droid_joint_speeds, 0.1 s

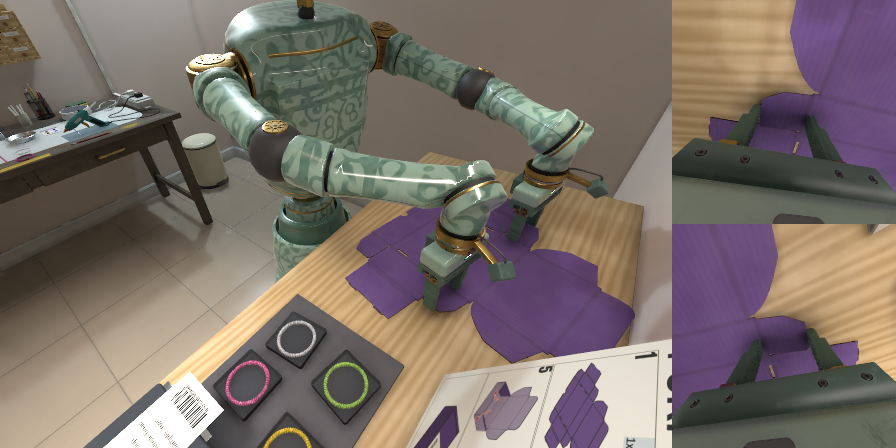R joints 95 11 -90 49 116 -103 72, 653 -121 21, 0 -3 -100, -1 -100 3, 62. L joints 88 13 -71 50 104 -113 71, 656 148 20, 0 3 -100, -1 -100 -3, 62. Torso joints 226. Base. Camera 830 -464 475, -64 44 -63, 61 79 -7

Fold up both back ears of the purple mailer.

[0.11, -0.28, -0.12, -0.25, 0.03, -0.29, 0.16, 0.45, 0.16, -0.27, -0.15, -0.29, 0.02, -0.29, 0.19, 0.45, 0.000, 0.000, 0.000, 0.00]
